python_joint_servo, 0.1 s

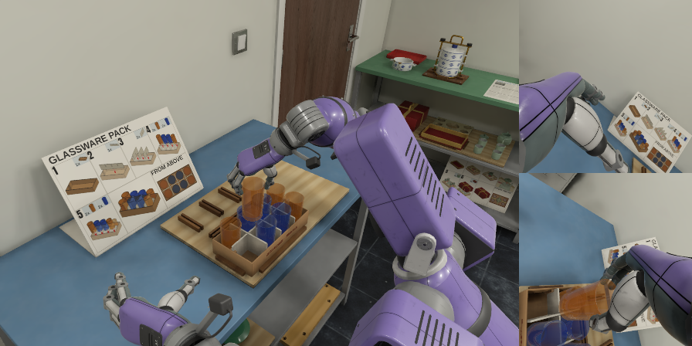R joints 153 29 -74 102 84 -91 28, 520 -31 260, 21 -25 -95, 76 65 -1, 50, tips 15 12 124, 24 77 125, 6 77 125, -10 42 56. L joints 53 70 38 119 88 -71 83, 484 339 317, 52 -79 -33, -84 -54 -5, 96, tips 15 12 123, 21 -106 124, 4 -106 125, -13 -107 122. Torso joints 249. Base. Camera 152 630 815, 39 -73 -56, -87 -49 3
right.servo_j([2.674, 0.504, -1.284, 1.783, 1.472, -1.595, 0.484])
right.gripper.move(0.050)
right.move_thumb(0.015, 0.012, 0.124)
right.move_index(0.024, 0.077, 0.125)
right.move_middle(0.006, 0.077, 0.125)
right.move_ring(-0.010, 0.042, 0.056)
left.servo_j([0.933, 1.227, 0.656, 2.076, 1.528, -1.233, 1.447])
left.gripper.move(0.096)
left.move_thumb(0.015, 0.012, 0.123)
left.move_index(0.021, -0.106, 0.124)
left.move_middle(0.004, -0.106, 0.125)
left.move_ring(-0.013, -0.107, 0.122)
torso.move(0.249)
base.move(0.000, 0.000, 0.000)

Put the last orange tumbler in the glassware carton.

right.servo_j([2.601, 0.502, -1.318, 1.893, 1.396, -1.556, 0.584])
right.gripper.move(0.035)
right.move_thumb(0.015, 0.027, 0.122)
right.move_index(0.023, 0.069, 0.124)
right.move_middle(0.006, 0.070, 0.124)
